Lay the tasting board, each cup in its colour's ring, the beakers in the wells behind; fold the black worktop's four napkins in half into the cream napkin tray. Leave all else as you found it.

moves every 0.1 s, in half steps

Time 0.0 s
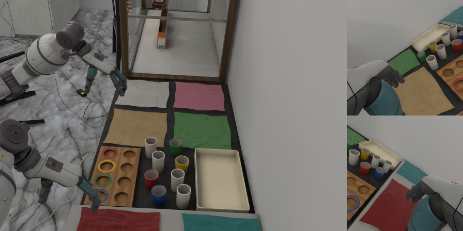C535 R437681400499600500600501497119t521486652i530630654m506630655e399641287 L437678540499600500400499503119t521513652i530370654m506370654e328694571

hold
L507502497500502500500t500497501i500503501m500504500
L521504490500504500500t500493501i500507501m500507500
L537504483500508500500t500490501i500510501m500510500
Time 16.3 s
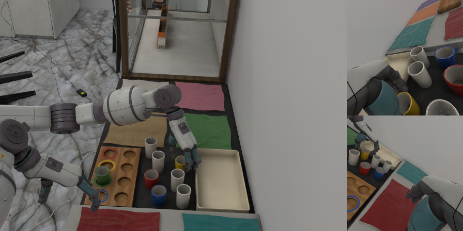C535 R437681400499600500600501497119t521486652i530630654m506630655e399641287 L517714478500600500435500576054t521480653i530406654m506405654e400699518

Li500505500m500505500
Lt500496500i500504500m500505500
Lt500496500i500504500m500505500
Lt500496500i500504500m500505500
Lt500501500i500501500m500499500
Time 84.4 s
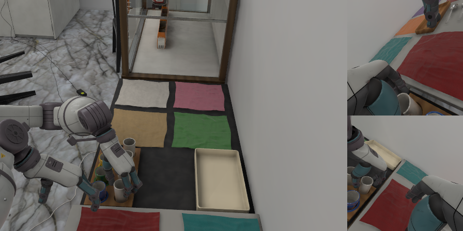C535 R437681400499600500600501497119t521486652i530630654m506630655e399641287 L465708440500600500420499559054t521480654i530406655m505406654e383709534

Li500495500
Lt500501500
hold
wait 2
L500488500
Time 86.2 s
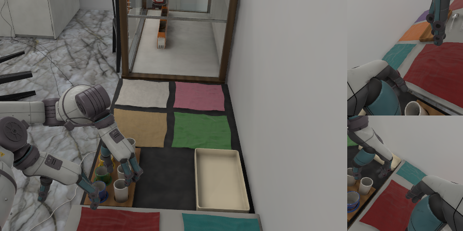C535 R436678400499600500600501497119t521486652i530630654m506630655e400644288 L465693440500600500420500559062t521483653i530401655m506401654e388702532

R500454500e512532518 L500452498e498468488
R500444500500500498500e510524522 L498442500e502460487
R500446500e508516523 L498444500e502460487
R500452502e506506521 L500452500e500462490
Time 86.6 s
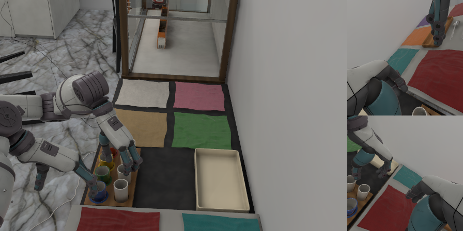C535 R436666400500600500600500497119t521486652i530630654m506630655e402649292 L465681440501600500420500559062t521483653i530401655m506401654e388694529

R500458502e504502520 L502458500e499464492
R502462500e501500518 L502462500e497464494
R500462500e502504520 L500462500e497464494
R500464500e502512524 L500466500e495470493
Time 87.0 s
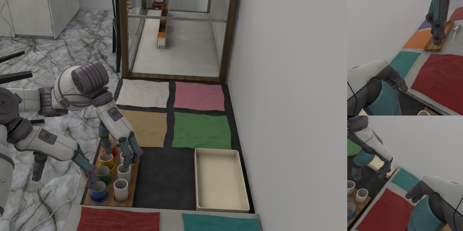C535 R437658400500600500600500497119t521486652i530630654m506630655e402650296 L465674440500600500420500559062t521483653i530401655m506401654e388686528

R500476500e500520524 L500476500e491474494
R502494502500500502500e500528522 Le493490495
Re500522512 L500502500
hold
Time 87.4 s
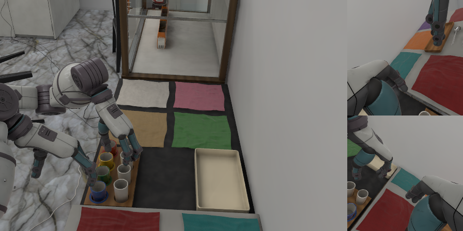C535 R437656400499600501600501497119t521486652i530630654m506630655e402655300 L465671440500600500420500559062t521483653i530401655m506401654e386683527

R500496500
hold
hold
B501502501
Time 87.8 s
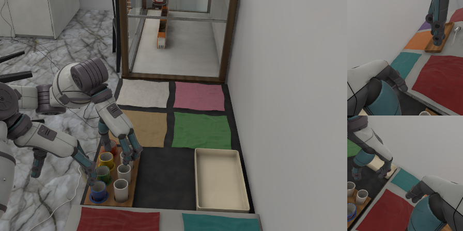C535 R437656400499600501600501497119t521486652i530630654m506630655e402655300 L465671440501600500420500559062t521483653i530401655m506401654e386683527

B504506502
B506510504
B509514506
B511518508
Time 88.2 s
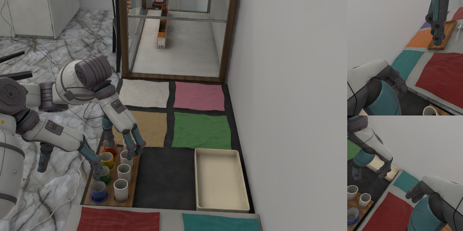C535 R440656407499600501600501498119t521486652i530630654m506630655e406655305 L467671447501600500419500558062t521483653i530401655m506401654e388683532

B514521510
B516524511
B518528513
B519531514
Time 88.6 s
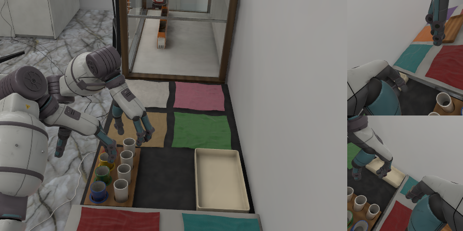C535 R447656423499600501600501502119t521486652i530630654m506630655e416655319 L473671464501600501417500555062t521483653i530401655m506401654e390683545

B521533515
B522535515
B523537516
B524538517
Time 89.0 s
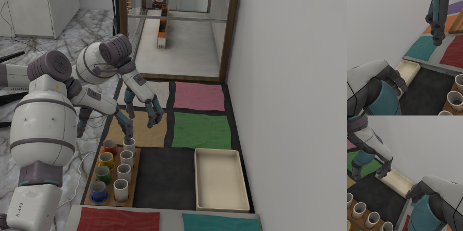C535 R456656446499600501600501506119t521486652i530630654m506630655e429655341 L480671488501600500414500551062t521483653i530401655m506401654e393683565

B524539518
B524539518
B524539517
B525539517
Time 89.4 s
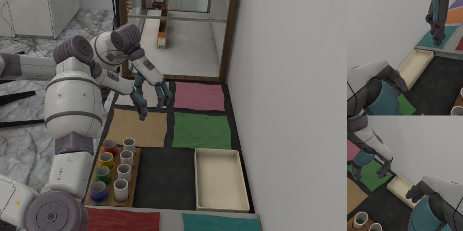C535 R464656473499600500599501512119t521486652i530630654m506630655e443655365 L486671516500600500412500547062t521483653i530401655m506401654e396683587

B524538517
B523537516
B522535515
B520532515
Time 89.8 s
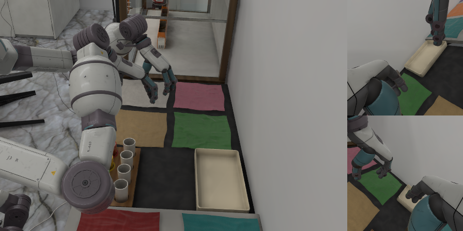C535 R471656497499600500599501516119t521486652i530630654m506630655e455655389 L491671541500600500410500543062t521483653i530401655m506401654e397683609

B519530514
B517527512
B515524510
R500500498 B513521509
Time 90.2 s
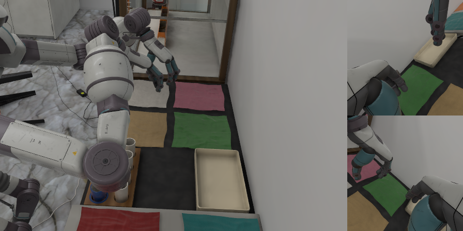C535 R475656515499600500598501520119t521486652i530630654m506630655e464655407 L493671560500600500408500539062t521483653i530401655m506401654e397683625

B511517508
B509513506
B506509504
B503505502
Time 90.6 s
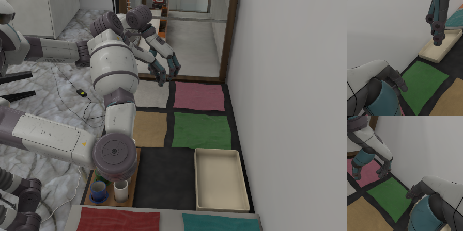C535 R477656523499600500598501521119t521486652i530630654m506630655e468655417 L494671568500600500407500538062t521483653i530401655m506401654e397683633

hold
hold
hold
hold
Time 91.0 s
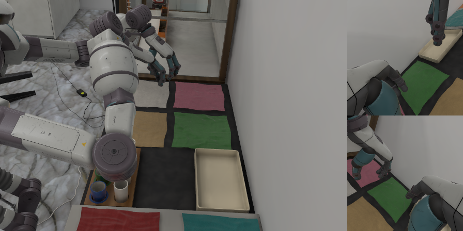C535 R476656523499600500598501521119t521486652i530630654m506630655e468655417 L494671568500600500407500538062t521483653i530401655m506401654e397683633

hold
hold
Re500476490
Re501450471
